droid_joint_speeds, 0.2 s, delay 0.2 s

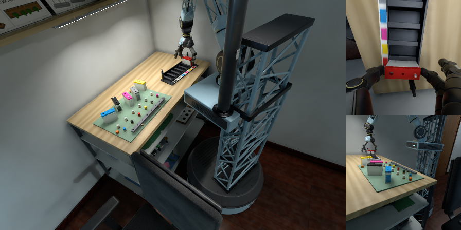R joints 14 35 -5 112 7 32 -36, 641 -192 897, 1 0 -100, 98 20 1, 88, tips 0 -60 177, 30 96 175, 0 52 178, -30 96 175. Torso joints 516. Base. Camera -406 684 1606, 60 -38 -70, -61 -79 -9

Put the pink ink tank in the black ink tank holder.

[0.05, -0.21, 0.11, 0.02, -0.15, 0.18, -0.32, 0.35, 0.000, 0.017, 0.000, 0.000, 0.000, 0.000, 0.000, 0.000, 0.000, 0.000, 0.000, 0.000, 0.000, 0.000, 0.000, 0.00]
